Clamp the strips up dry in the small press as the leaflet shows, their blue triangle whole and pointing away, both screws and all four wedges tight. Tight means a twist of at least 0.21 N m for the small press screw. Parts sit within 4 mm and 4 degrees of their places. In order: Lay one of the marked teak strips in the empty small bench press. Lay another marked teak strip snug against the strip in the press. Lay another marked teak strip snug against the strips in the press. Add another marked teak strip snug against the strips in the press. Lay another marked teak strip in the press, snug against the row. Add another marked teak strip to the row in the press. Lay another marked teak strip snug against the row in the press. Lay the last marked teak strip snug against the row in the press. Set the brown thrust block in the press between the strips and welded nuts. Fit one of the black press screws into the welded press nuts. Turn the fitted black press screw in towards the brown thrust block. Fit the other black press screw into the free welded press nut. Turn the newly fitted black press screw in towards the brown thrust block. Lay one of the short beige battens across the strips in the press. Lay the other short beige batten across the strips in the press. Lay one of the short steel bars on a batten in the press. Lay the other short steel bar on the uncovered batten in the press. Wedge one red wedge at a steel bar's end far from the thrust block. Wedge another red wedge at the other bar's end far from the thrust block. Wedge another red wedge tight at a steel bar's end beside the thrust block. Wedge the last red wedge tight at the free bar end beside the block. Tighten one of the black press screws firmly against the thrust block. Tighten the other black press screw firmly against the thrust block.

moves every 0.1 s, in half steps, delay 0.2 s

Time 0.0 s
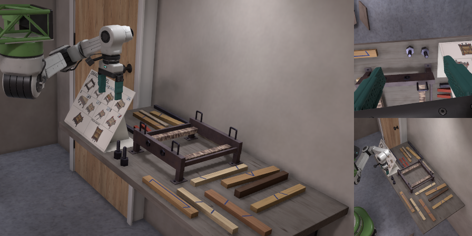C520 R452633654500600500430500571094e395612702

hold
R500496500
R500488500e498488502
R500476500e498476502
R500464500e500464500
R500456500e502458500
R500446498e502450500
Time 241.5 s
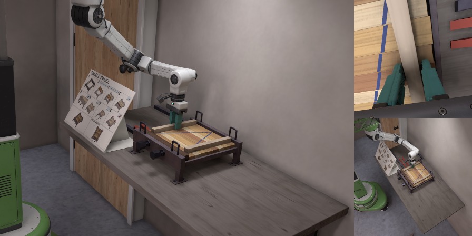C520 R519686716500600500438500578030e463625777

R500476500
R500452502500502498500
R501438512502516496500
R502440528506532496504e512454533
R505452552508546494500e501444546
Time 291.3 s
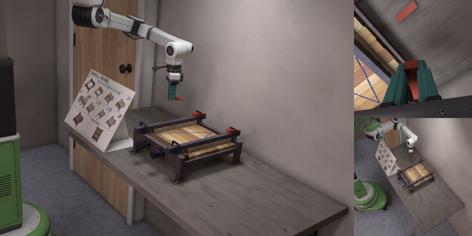C520 R513660741500600500480500598019e458587802

hold
B497499500
B489496500
B478493501
B467489501
B457485501
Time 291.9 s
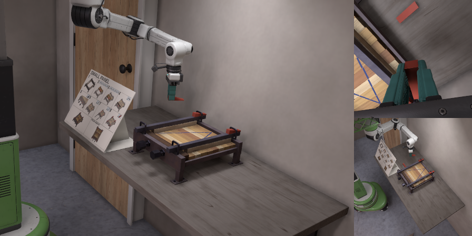C520 R512660739500600500480500598019e457588800

B449482501
B444481501
B441480501
B440480501
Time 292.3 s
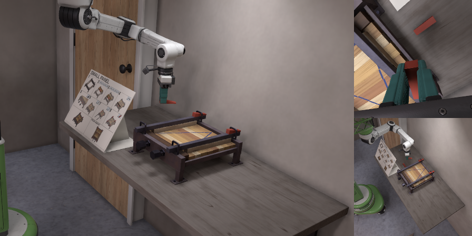C520 R501660724500600500480500598019e447588784

B442480501
B447481500
B453484500
B461487501
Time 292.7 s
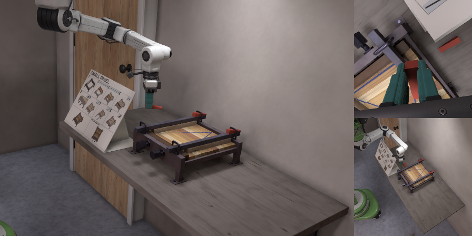C520 R486660701500600500480500598019e431588761

B471490501
B483494500
hold
hold
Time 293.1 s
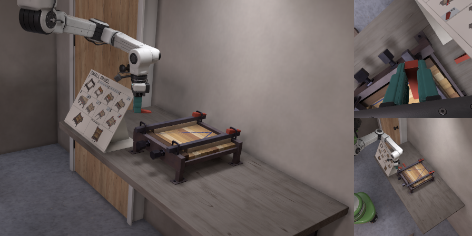C520 R476659685500600500479500598019e421588745

hold
hold
hold
hold
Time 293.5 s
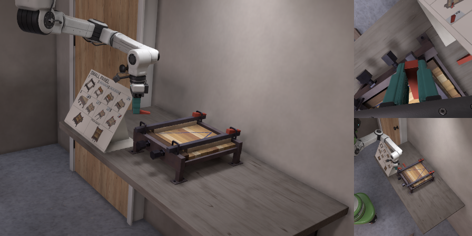C520 R476660684500600500479500598019e421588745

R489510485500484500500
R480520473500466500500
R474526464500452500500
R474528466500448500500
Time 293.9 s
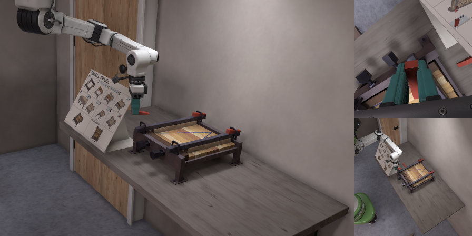C520 R474661683500600500472500596019e421588744

R478536474500454500500e497536488
R487542483500466500500
R495542492500482500500
R500538498
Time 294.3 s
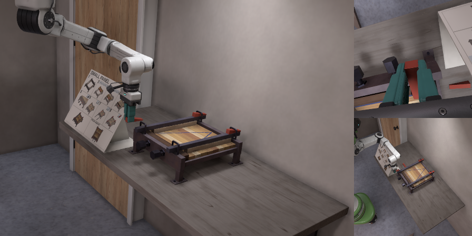C520 R470668677500600500442500581019e420597742

R509524509
R521510517
R529502522
R529500522
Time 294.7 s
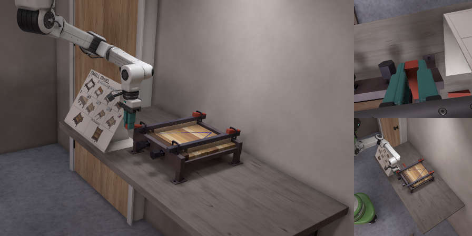C520 R471675678500600500438500578019e419601740

R525500520
R519500517
R519500515e506492500
R517500513e506492500
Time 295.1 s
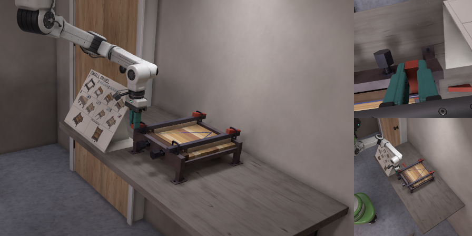C520 R476675681500600500438500578019e420601740

R519500513e506494500
R517498513e504496500
R511498511e502496500
R508498507502500498510
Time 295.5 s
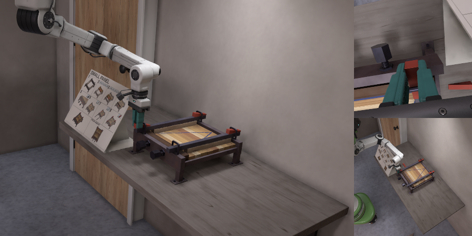C520 R479675683499600499438500579019e421600740

R506498504502500498507
hold
hold
R506498506
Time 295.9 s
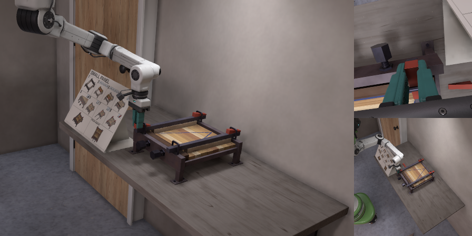C520 R479675683499600500438500579019e421600740

hold
R496500498
R483500487
R470500474
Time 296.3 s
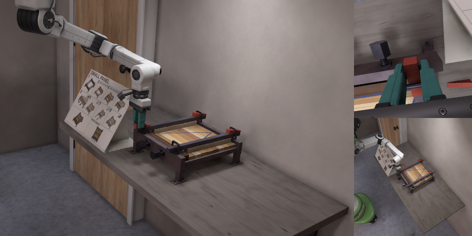C520 R480675684500600500438500578026e421600740

R462500469
R466502474500498500481
R477500482
R492500493500500500500
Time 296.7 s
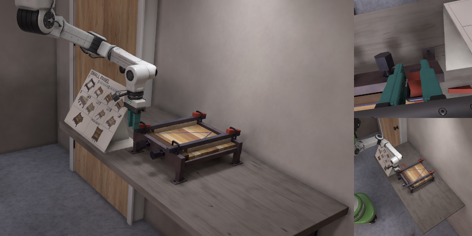C520 R473676679500600500438500578026e419602740

hold
R500500500
hold
hold
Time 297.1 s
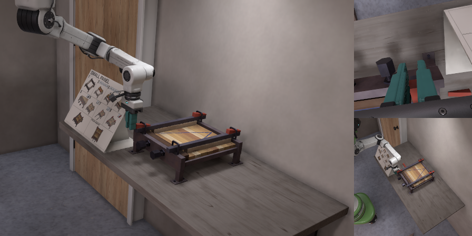C520 R472676678500600500438500578012e419602740

hold
R502498500
R510498507e504492502
R517500513e506490502
R517500515
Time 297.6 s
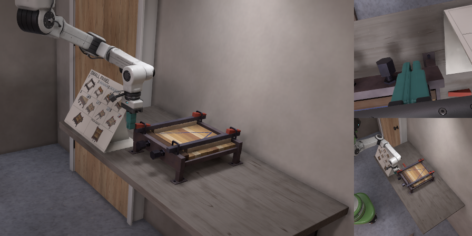C520 R472675678500600500438500578003e419602740

R515500513
R519498515
R523500520
hold
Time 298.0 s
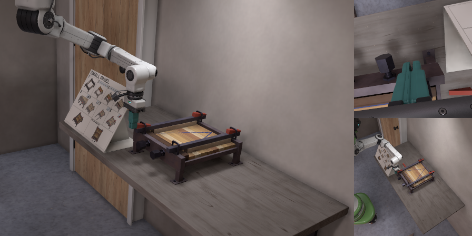C520 R474676679498600499438500579003e420601740

hold
hold
R524500526
R530500528
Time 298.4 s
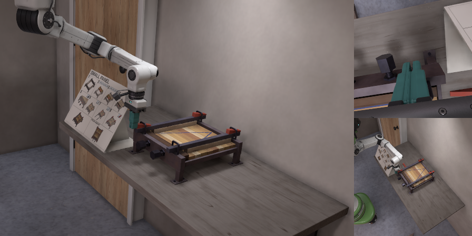C520 R474675679497600497438500579003e420601740

R530502530
R530502530
hold
hold
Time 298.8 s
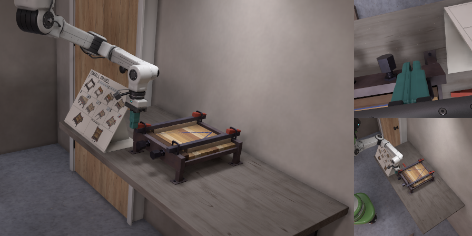C520 R475675679495600496439500579003e421601739

R513502517
R498498506
R488484497e495488508
R486468493504500494500e499478510
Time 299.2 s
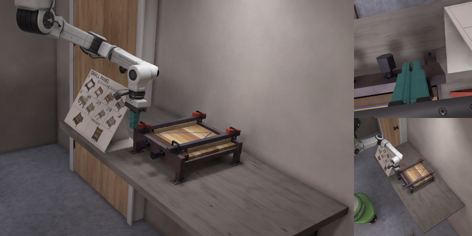C520 R474675680497600497438500579003e420601740

R498452500502506496500
R517442517502512498528
R539440543500522500500
R556448564500534500500
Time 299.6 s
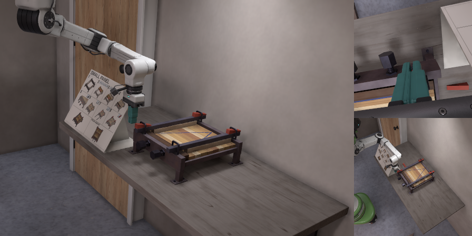C520 R474666680500600500441500581003e420596742

R563468582500548500500e501454514
R560492592500556500500e499466510
R552518596500560500500e496488506
R542536593500562500500e496502502
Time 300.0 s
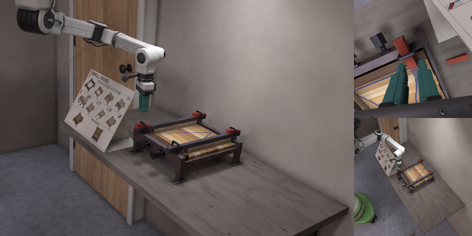C520 R485659694500600500464500593024e421589744

R534552591500562498500e494512500
R526560588500562498500
R518570583500562500500
R513578579502562500500
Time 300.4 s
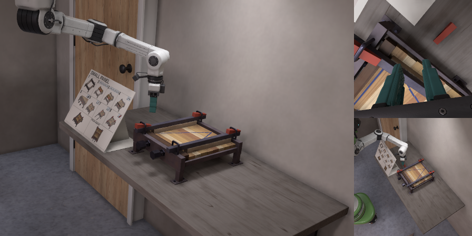C520 R494669715500600499513501599031e420589745

R503584574502562498500
R493586572500562498500e493538489
R482586565500560498500e489538491
R472580554500556498500e484538493
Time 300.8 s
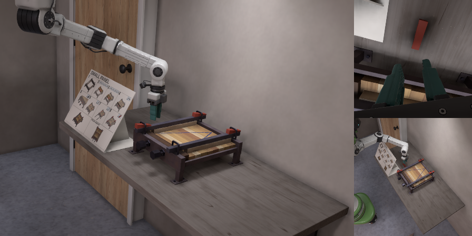C520 R495686732500600500554501584031e419597742

R465562536500544500500
R467542520502530500500
R480520507
R492506501500504498500
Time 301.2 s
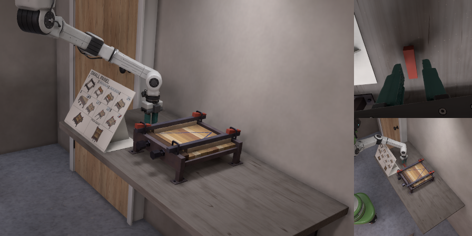C520 R489699740500600500578500563031e415603741

hold
hold
hold
hold
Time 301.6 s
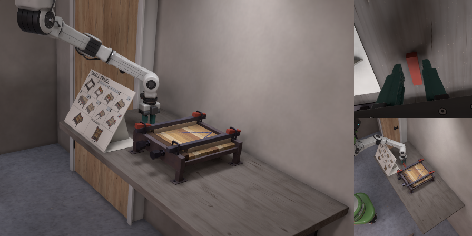C520 R488700740500600500579500562031e414604742

R500512500
R500526498
R500534498
R500532500500498500500
R500528500
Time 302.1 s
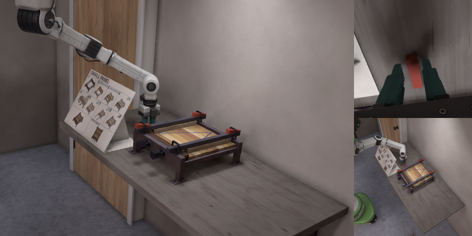C520 R488704740500600500579500562031e415605741

R500524500
R498514498
hold
R500500500
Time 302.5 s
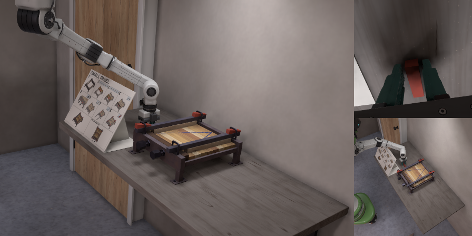C520 R488709740500600500578500562031e416609738

R500500500500500500469
hold
R500498500
hold
hold
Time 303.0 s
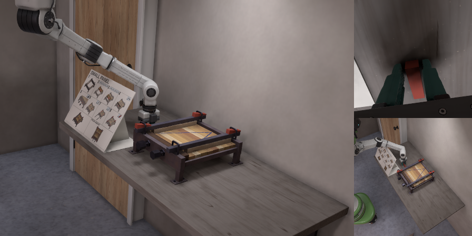C520 R488710740500600500578500562029e416610738

hold
R500496500
R500478500
R500454500e493468522
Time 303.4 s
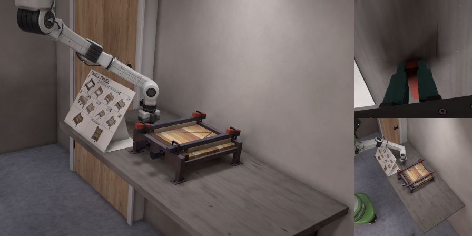C520 R488710740500600500578500562019e416610738

R500430500
R498418500
R500428500
R500446500
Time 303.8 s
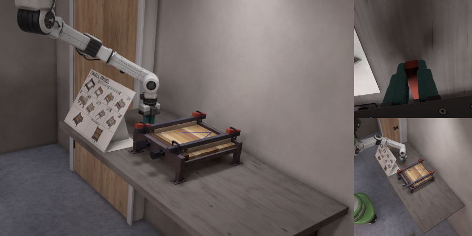C520 R488697740500600500578500562019e413602743

R500472498
hold
hold
hold
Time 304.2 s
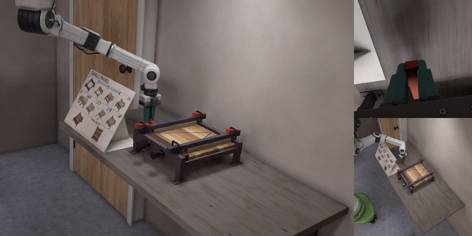C520 R488690740500600500578500562019e412598745

R501476492500492500500
R503452480500482500500e501468512
R507432454500470500500
R511428429500462502500
R514432407500458502500
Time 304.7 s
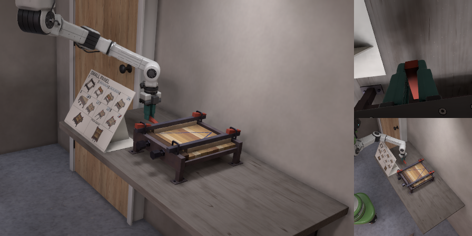C520 R488685738500600500574500567019e412595746

R517440395500458500500e535474492
R516448389500458500500e543476487
R518454387500458500500
R518462383500458500500
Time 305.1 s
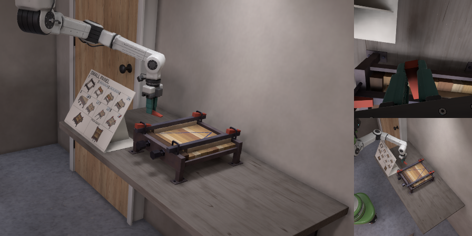C520 R491671720500600500552500585019e416589746

R518466383500458500500
R518470381498458500500e563498460
R518474381498458500500e567498452
R518478381500458500500e570502445
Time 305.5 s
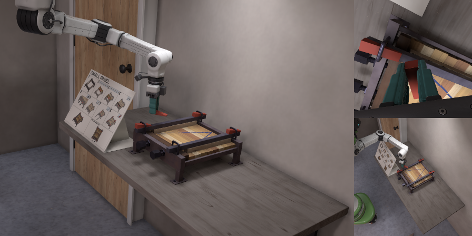C520 R495662693500600500521499598019e431587739

R518482379500458500500e570508437
R518486379500456500500e569508431
R518492377498456500500e565510426
R518502377498454500500e562514420
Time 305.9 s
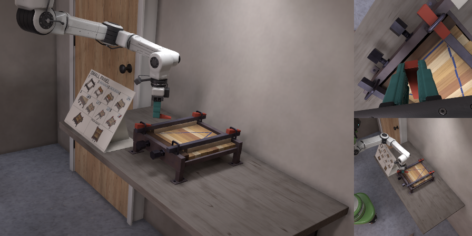C520 R499658668500600500491500600019e445588726

R518510381500454500500
R517524391500454498500
R514538405500454498500
R510552435500462500500
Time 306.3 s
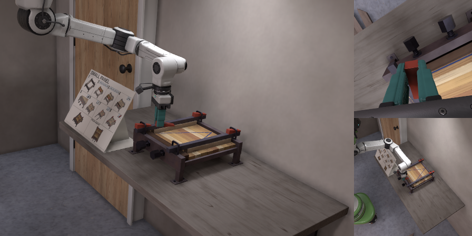C520 R503659643500600500459500591019e457591708

R506558464500474500500e507530462
R503556486498486498500e499524482
R502546498
R509526509
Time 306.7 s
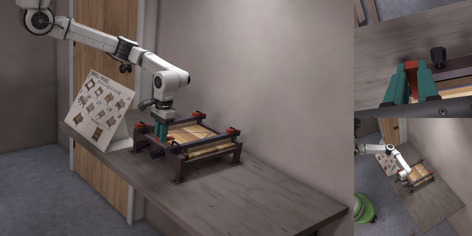C520 R505670631500600500439499579019e460598699

R521510517500500500500
R527500522
R527502522
R525502522
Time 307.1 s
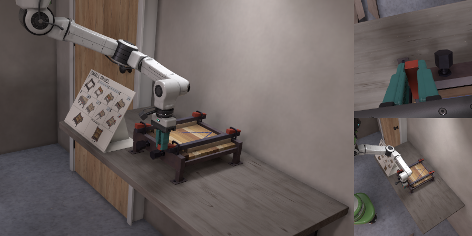C520 R508675633500600500438500578019e459600698

R521500517
R519500515
R517500513
R517500513
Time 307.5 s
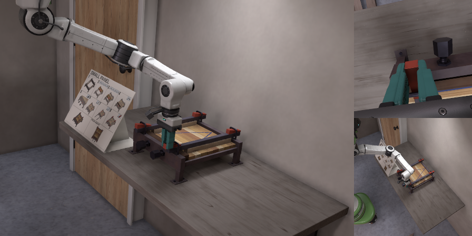C520 R513675637500600500438500578019e459599698

R515500513
R511500509
R506500504502500498510
R504498504500500498507
